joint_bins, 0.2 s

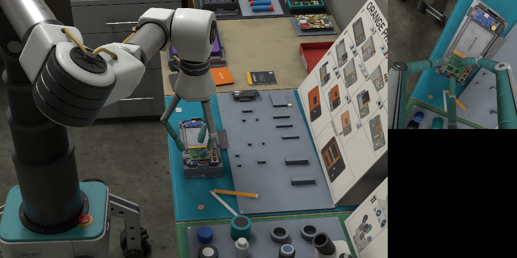R joints 65 64 -95 134 62 -79 71, 393 -237 46, 0 0 -100, 100 4 0, 43, tips 0 -27 199, 24 14 199, -24 13 199. Torso joints 392. Base. Camera 343 -1325 958, 3 78 -62, 100 -5 0

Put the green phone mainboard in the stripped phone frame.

129 129 129 129 129 127 128 81 128 121 128 134 131 128 122 132 128 128 128 128 128
